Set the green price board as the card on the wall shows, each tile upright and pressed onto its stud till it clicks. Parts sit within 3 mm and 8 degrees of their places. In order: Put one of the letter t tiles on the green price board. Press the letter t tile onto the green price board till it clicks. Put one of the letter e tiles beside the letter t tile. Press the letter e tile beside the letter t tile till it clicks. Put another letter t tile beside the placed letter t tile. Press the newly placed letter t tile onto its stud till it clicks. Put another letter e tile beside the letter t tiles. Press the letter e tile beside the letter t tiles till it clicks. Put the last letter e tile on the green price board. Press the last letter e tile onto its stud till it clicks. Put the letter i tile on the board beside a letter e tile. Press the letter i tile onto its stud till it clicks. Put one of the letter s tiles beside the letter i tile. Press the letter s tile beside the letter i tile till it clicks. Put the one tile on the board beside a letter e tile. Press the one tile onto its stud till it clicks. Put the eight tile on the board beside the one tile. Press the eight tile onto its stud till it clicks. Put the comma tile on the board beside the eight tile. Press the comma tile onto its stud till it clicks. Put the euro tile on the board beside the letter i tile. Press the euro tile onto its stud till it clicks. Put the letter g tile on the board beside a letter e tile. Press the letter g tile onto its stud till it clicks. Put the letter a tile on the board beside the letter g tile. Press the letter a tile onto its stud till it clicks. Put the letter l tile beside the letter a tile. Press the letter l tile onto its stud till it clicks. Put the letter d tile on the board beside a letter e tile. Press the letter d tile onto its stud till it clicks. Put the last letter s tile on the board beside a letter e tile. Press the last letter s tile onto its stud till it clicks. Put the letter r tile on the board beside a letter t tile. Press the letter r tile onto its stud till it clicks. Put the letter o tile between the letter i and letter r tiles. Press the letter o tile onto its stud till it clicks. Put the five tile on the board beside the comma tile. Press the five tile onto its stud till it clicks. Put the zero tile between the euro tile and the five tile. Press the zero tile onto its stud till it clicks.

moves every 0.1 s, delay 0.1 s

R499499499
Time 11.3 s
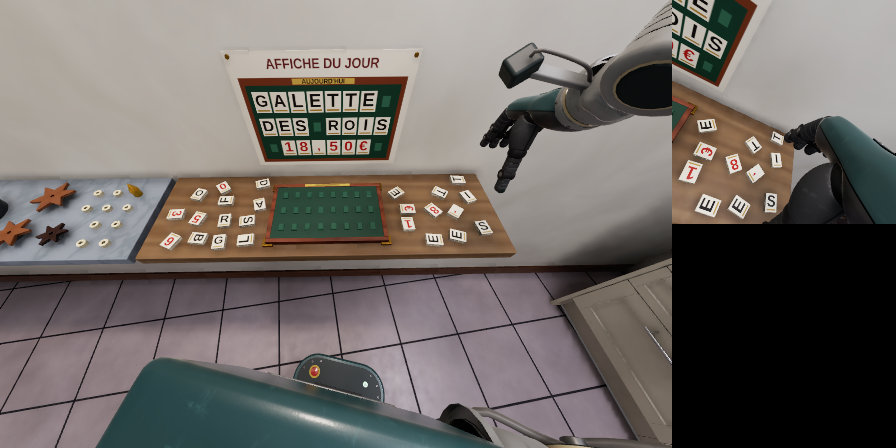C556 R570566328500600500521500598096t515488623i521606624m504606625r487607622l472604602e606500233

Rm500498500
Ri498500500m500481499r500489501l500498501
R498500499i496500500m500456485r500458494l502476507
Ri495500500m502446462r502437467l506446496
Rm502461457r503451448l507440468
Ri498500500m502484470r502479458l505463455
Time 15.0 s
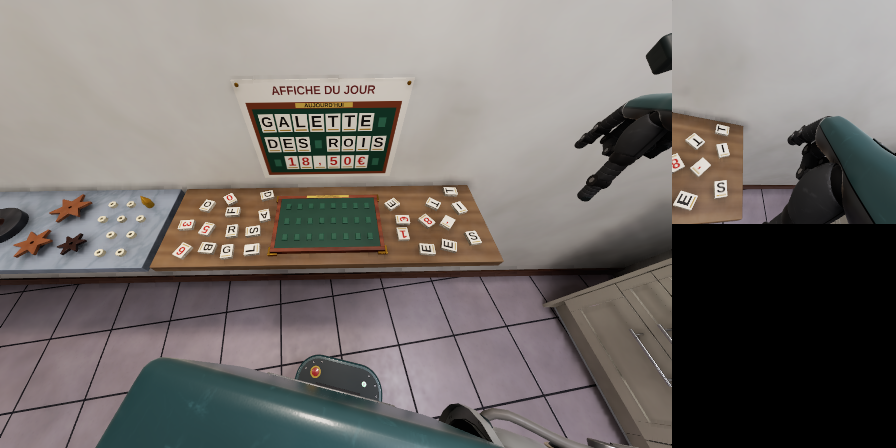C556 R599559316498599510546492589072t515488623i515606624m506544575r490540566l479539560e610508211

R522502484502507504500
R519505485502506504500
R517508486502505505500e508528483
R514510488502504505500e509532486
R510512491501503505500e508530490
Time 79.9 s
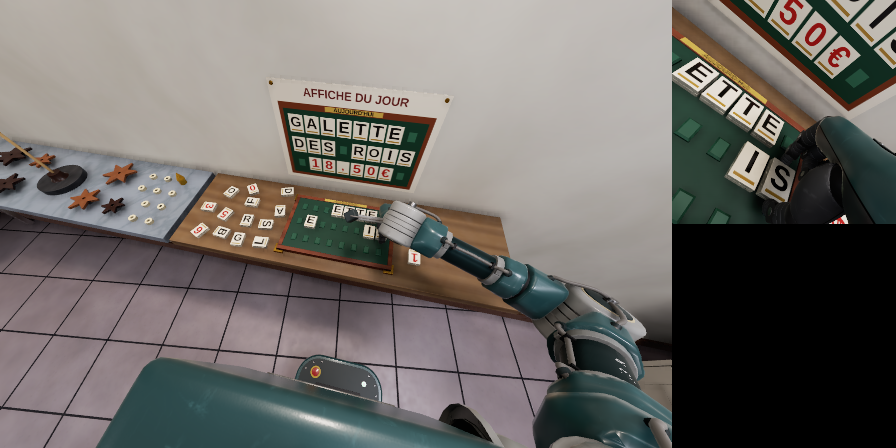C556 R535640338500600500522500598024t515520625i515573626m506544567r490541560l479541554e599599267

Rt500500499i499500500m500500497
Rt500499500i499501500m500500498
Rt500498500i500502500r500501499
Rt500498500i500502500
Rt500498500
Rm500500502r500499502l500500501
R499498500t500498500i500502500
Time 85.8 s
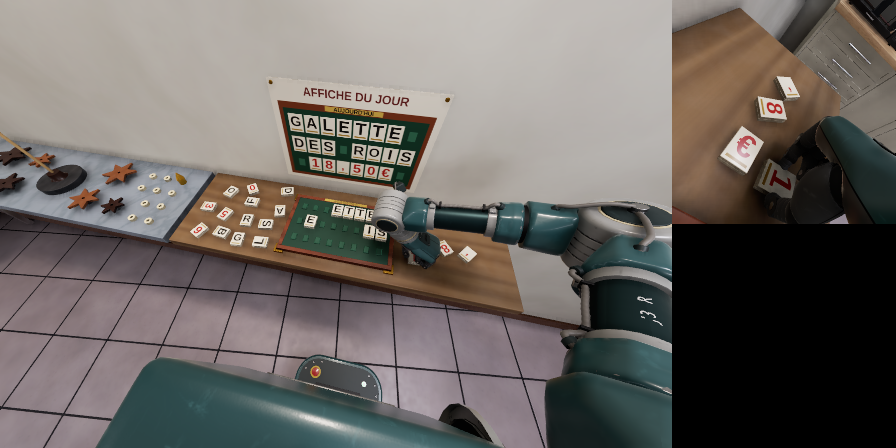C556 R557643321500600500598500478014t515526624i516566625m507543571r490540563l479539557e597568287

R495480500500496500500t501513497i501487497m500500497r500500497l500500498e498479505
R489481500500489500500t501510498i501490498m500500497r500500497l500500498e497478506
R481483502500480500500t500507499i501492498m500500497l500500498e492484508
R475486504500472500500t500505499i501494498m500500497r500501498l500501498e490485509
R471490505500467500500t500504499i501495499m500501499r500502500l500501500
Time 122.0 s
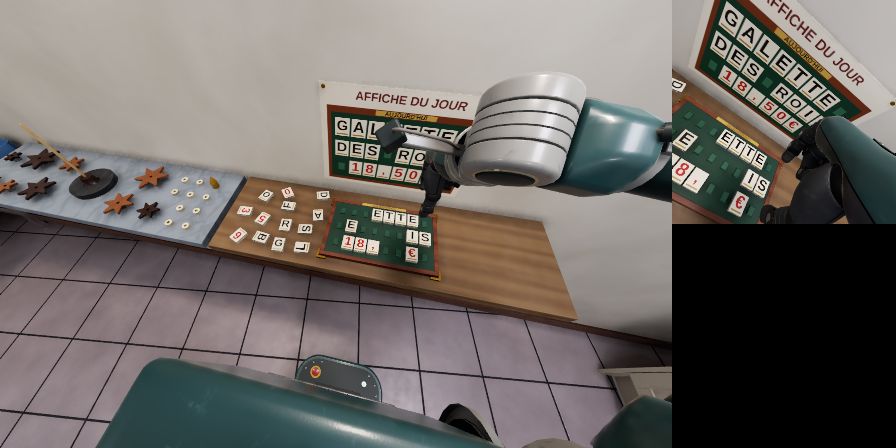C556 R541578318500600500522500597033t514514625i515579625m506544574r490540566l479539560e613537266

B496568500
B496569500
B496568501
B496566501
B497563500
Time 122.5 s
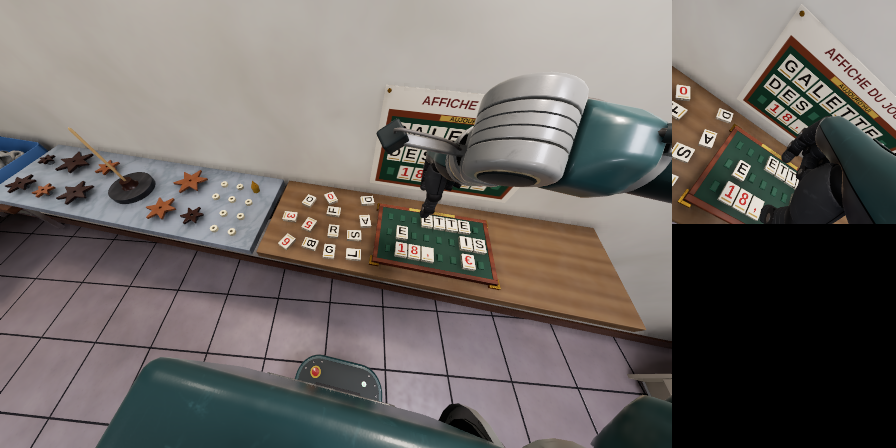C556 R542578318500600500522500597033t514514625i515579625m506544574r490540566l479539560e614537265

B497558499
B497553500
B497546500
B498539500
B498530500
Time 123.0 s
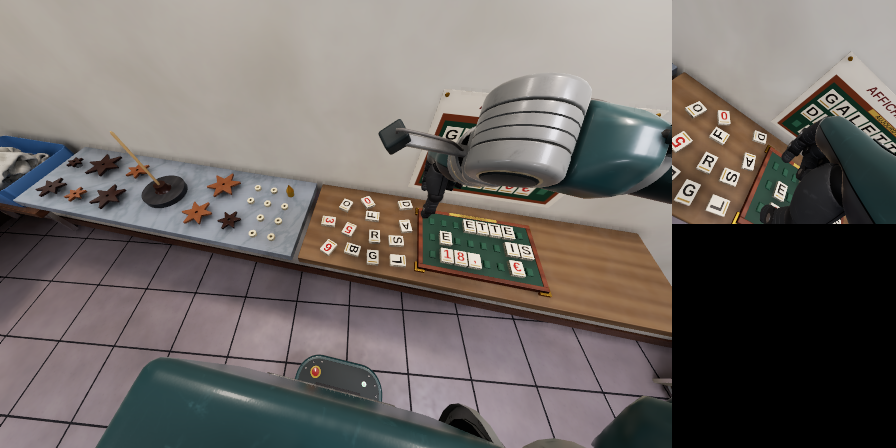C556 R543578318501600500522500597033t514514625i515579625m506544574r490540566l479539560e615537265

B498522500
B499513500
hold
hold
hold
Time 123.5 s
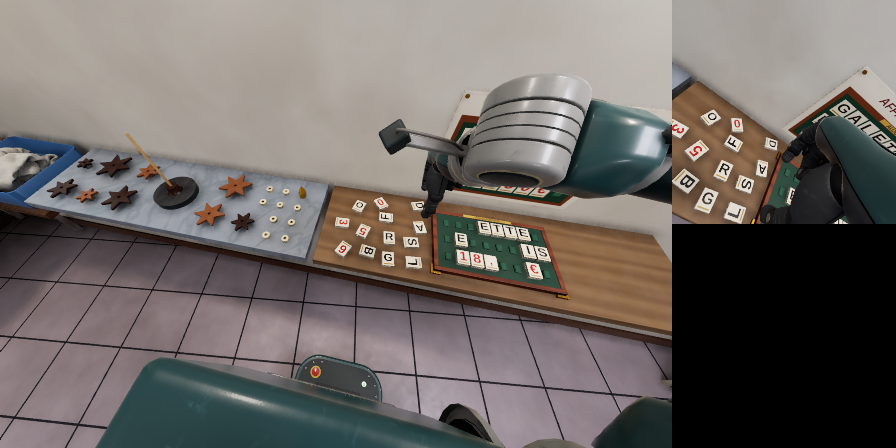C556 R542578318500600500522500597033t514514625i515579625m506544574r490540566l479539560e615537265

hold
hold
hold
hold
hold
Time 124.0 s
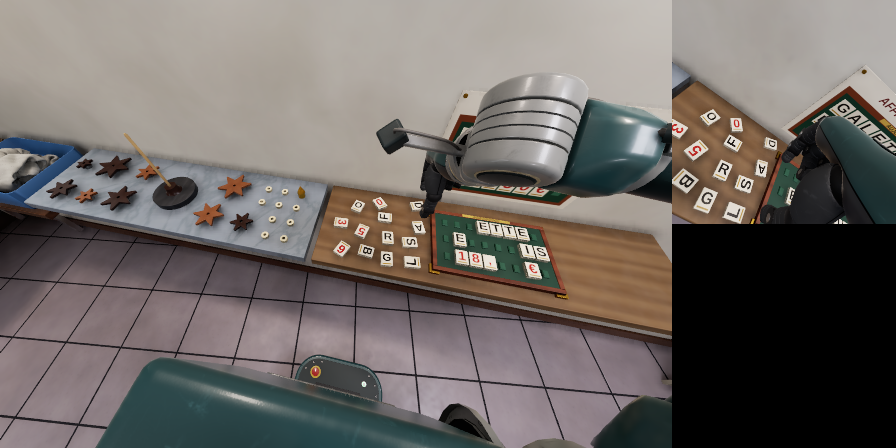C556 R542578318500600500522500597033t514514625i515579625m506544574r490540566l479539560e614537265

R498511499
R496524499500499500500
R495538500500498500500
R495549500500497500500
R494555500500497500500e502527503
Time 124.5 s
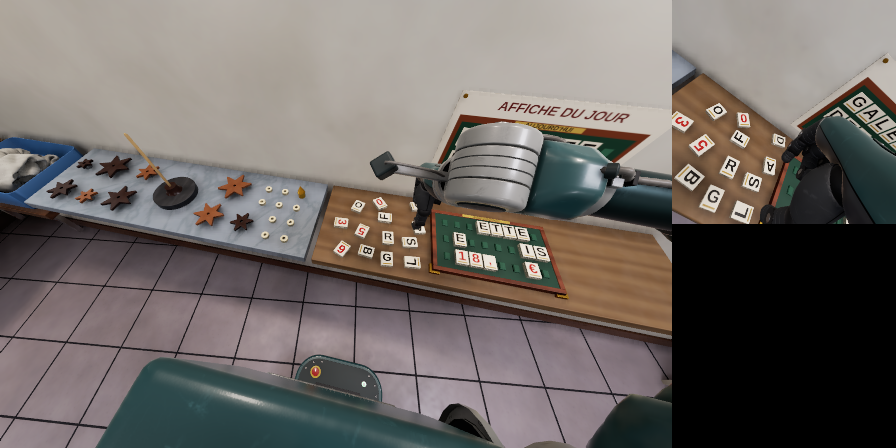C556 R541594319500600500520500598033t514514625i515579625m506544574r490540566l479539560e614546267

R494556500500497500500e501528503
R494555500501497500500
R494556499501497500500
R494555499500497500500e497529502
R495552500500497500500e496525502
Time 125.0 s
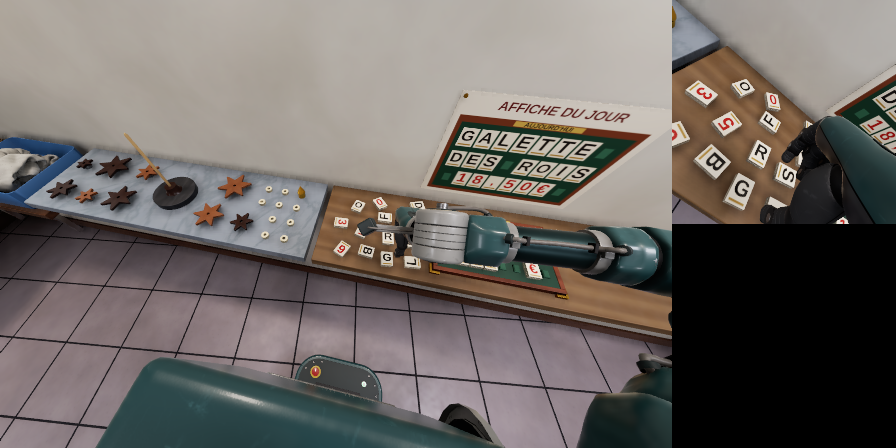C556 R538621319501600500515500599033t514514625i515579625m506544574r490540566l479539560e613559269

R496542500e498521500
R496530499500499500500e498516500
R497515499500499500500
hold
R499499500
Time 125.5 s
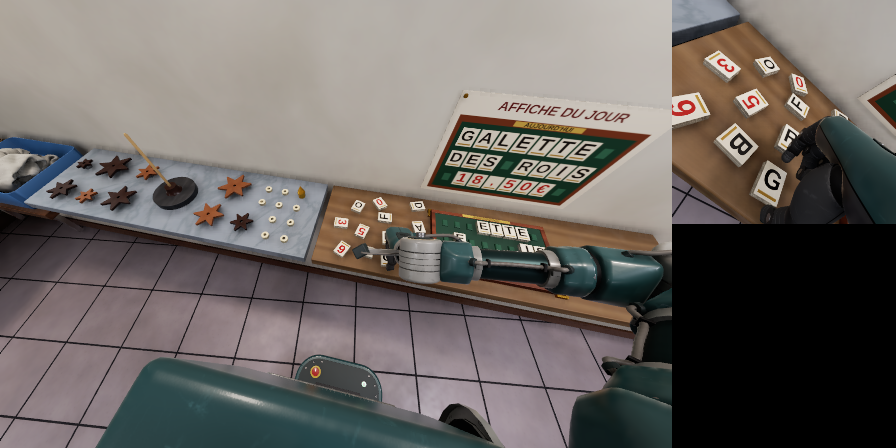C556 R537638319500600500511500599033t514514625i515579625m506544574r490540566l479539560e611569271

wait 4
R500499500
hold
R499499499
hold
hold
R499506500
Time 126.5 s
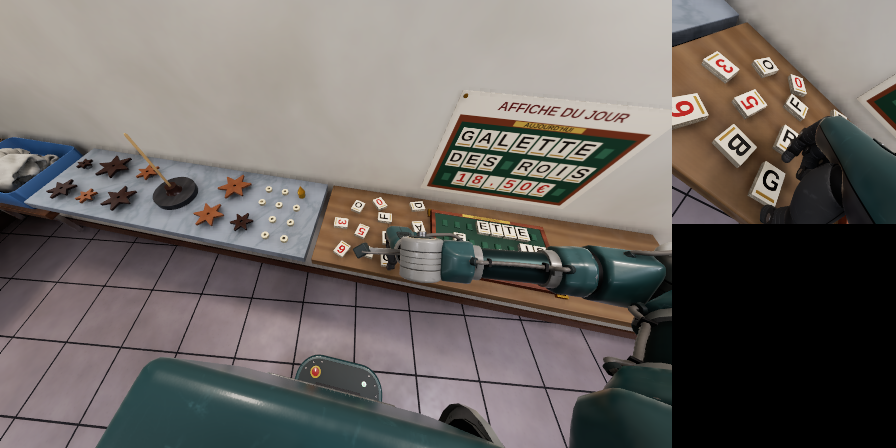C556 R537638319500600500512500599033t514514625i515579625m506544574r490540566l479539560e611569270

R499513500
R498513500
R498509499t501503500i501497500
R499504499501500500500t501505500i501495500
Ri500495500
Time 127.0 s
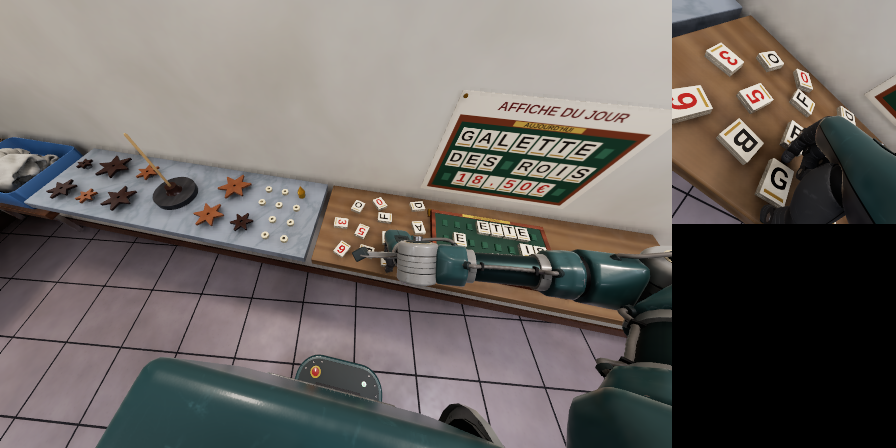C556 R537643320500600500512500599030t515515625i515577625m506544574r490540566l479539560e610572270

Rt500501500i500499500
Rt501513498i501488498m500500499r500500499l500500499
Rt500502500i500498500m499500500r500499500l500499500
Rt501510498i501491498m500500499r500500499l500500499
Rt501521495i502480495m500500497r500500497l501500497
R499498499t502525493i503476493
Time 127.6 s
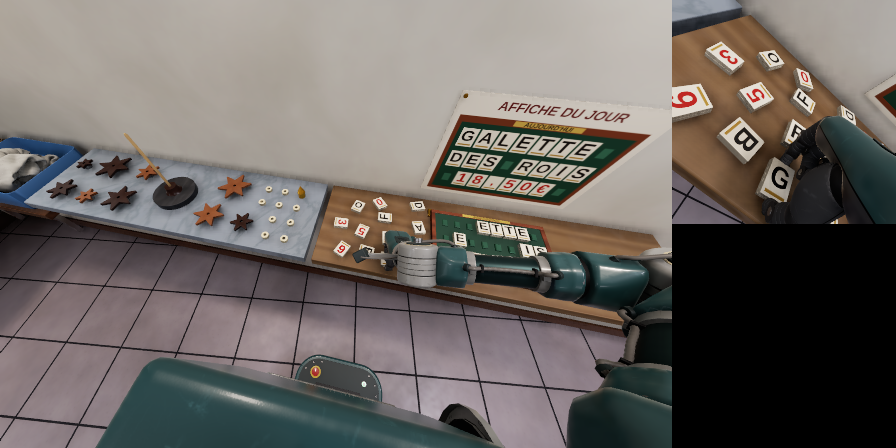C556 R537643320500600500512500599022t515521624i515572625m506544572r490540564l479539558e610572270

R499491499t501520495i502480495m500500497r500500497
R500482501t501516496i502483496m500500497r500500497l501500498
R510477507500501500500t501513497i502486497m500500497l500500498e508482493
R522477514500502500500t501510498i502489498m500500497r500500497l500500498e513477486
R537483522500503500500t500509499i501491499m500500497l500500498
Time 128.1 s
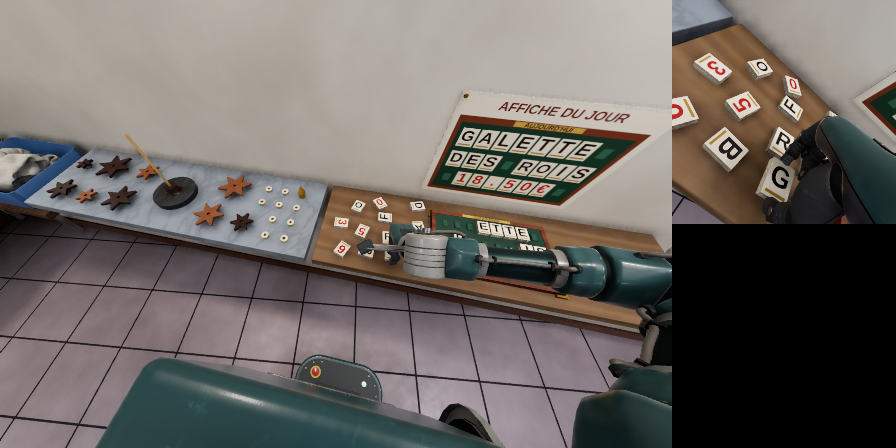C556 R542634323500600500513500599023t515521624i516573625m506544567r490540560l479539555e614565267

R549490529500503500500t500508499m500500497r500501497l500501498
R555495533500503500500m500500497l500501498
R555498534500504500500t501508499i501492499m500501498
R554501534500504500500t501505499i501495499r499501499l500501499e505492489
R552503532500503499500t500504499i500496499m500501500r499502500l500501500
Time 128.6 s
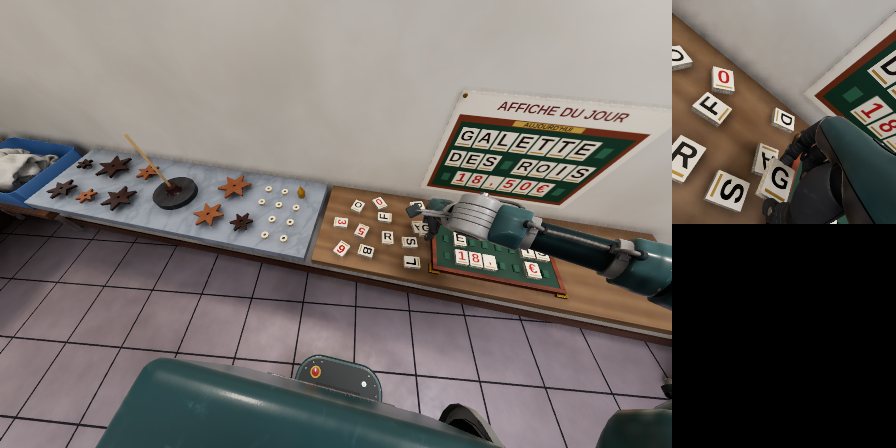C556 R571632340499600500519501598024t515520624i516573625m506545563r490541557l479541552e619559256

R542505525501503499500t500503499i500498499m500500502r500501501l500500501
R529505517t500505499i500495499m500499503r500500502l500500502
R514503508t501510499i501490499
Rt502517497i502483497m500500501l501500500
Rt502520495i503480495m500501498r500501498l501500499
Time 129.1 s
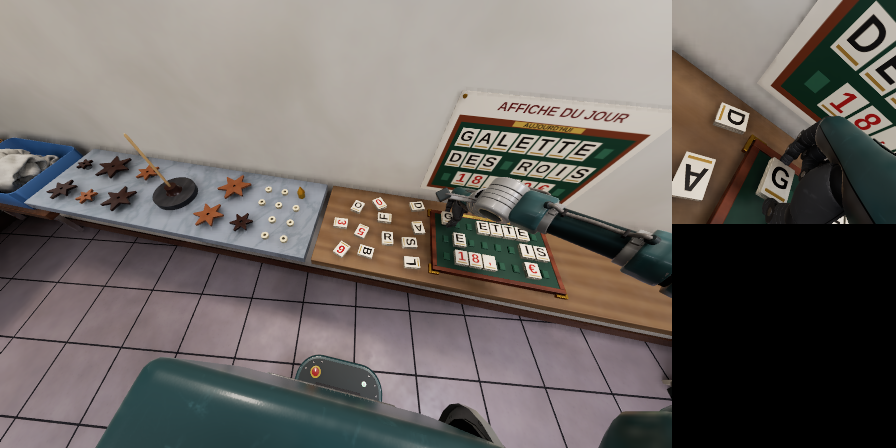C556 R585634348500600500522500598023t515520624i515572625m506544566r490542559l478541553e619559255

Rt501516497i502484496l500501498
Rt501511498i501489497m500501497r500501498
Rt500508499i500492498
Rt500506499i500495499
Ri500494499
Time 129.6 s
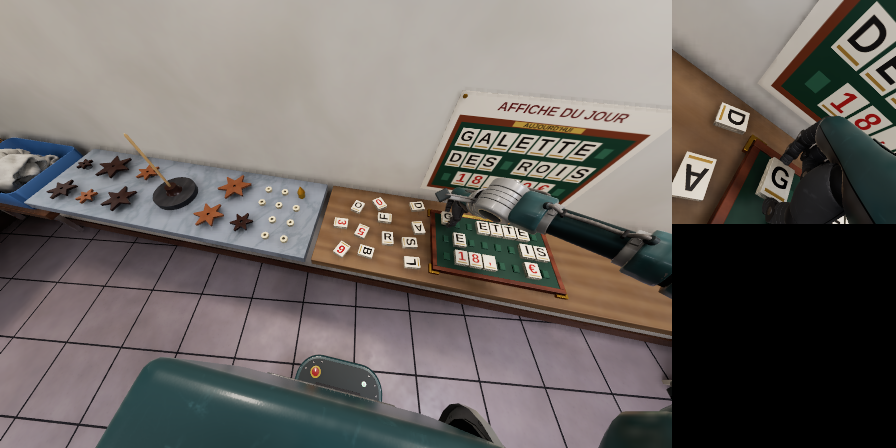C556 R585634348500600500522500598024t515520624i515573625m506545563r490543557l478542551e619559255

Rt501508499i501492499
Rt501510498i501490498
Rt501511498i501489498
R499500499t501512498i501488498r500500499
R499503499l500500499
R500509500
R500511501t500510498i501490498
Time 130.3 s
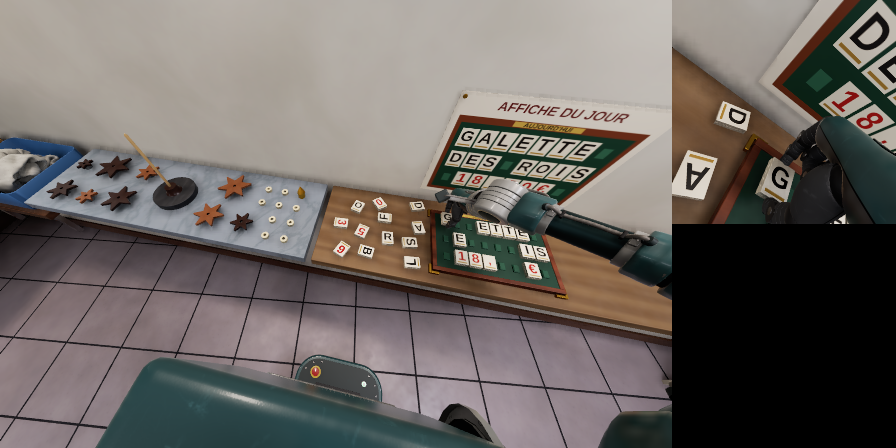C556 R585636348500600500522500598024t515520624i515572625m506545563r490543556l478542551e619560256

R499510500t500509499i501491499
R499506499t500504499i500496499
R499502499t501500500i500499500
Rt500499500i500501500
Rt500499500i500501500
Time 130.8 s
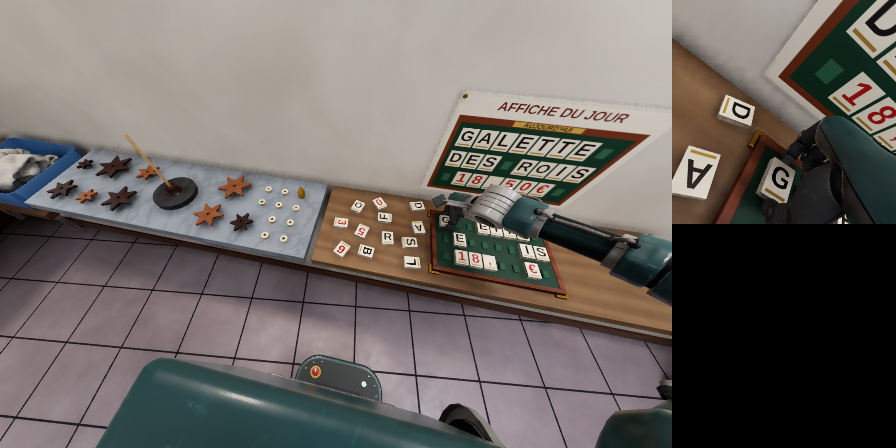C556 R586639349500600500522500598026t515519624i515574625m506545563r490543556l478542551e619562257

Rt500498500i500502500
Rt500498500
hold
Ri500501500m500499505r500498503l500499501
R499495499t500497500i500504500m500499506r500498506l501498505
R499487499m500500506r500499505l501499504
R500484503502499500500m500500506l501499505
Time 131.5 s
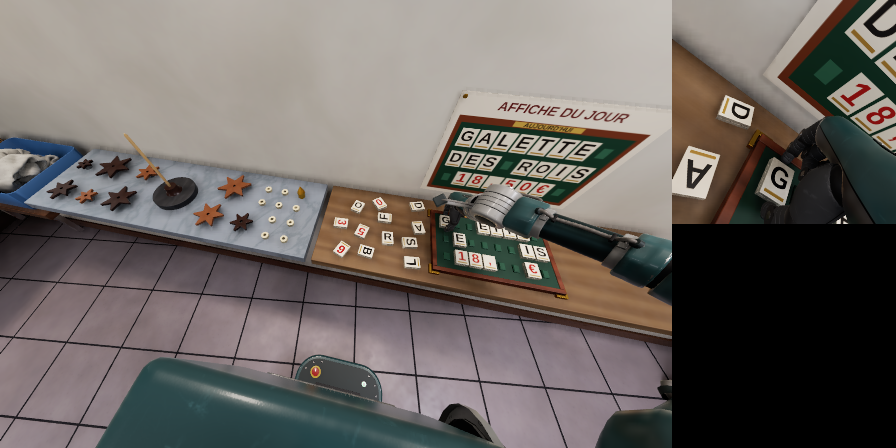C556 R586638348500600500522500598031t515516624i515578625m506544568r490541560l478540554e619562256

R500489510506499499500m500499505r500500502l500499504
R502495515508500498500r500500502l500499504e499500503
R502498516509500498500r500500502l500500502
R501501512508500498500m500500501r500500502l501500501
R500508504r500500502
